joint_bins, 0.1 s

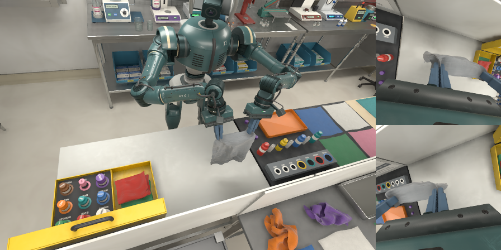R joints 79 28 -59 94 70 -96 60, 546 -94 339, 33 19 -92, 0 -98 -20, 3. L joints 87 24 -69 90 74 -91 64, 548 54 338, 33 -17 -93, -1 -98 18, 2. Torso joints 489. Base. Camera 931 -417 961, -57 27 -77, 27 95 13

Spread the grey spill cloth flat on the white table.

128 128 128 128 128 128 128 7 128 128 128 128 128 128 128 7 128 128 128 128
